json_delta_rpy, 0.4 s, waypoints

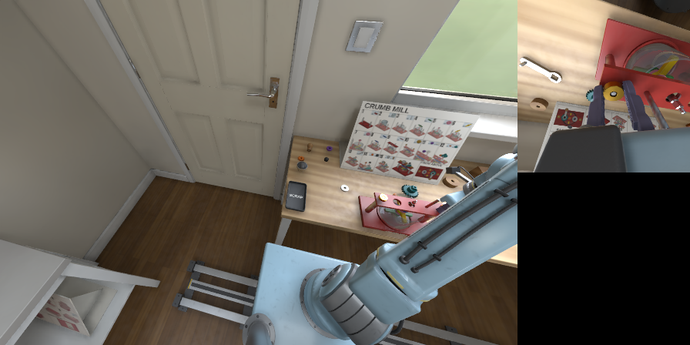R 400 -361 128, 0 -1 -100, -45 89 -1, 25. Base. Camera 12 201 660, 58 14 -80, 23 -97 0

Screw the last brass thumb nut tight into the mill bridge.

{"arm": {"position": {"x": -8.6, "y": -0.9, "z": 0.0}, "rotation": {"roll": 0.4, "pitch": -0.1, "yaw": -40.6}, "grip": 0.00}}
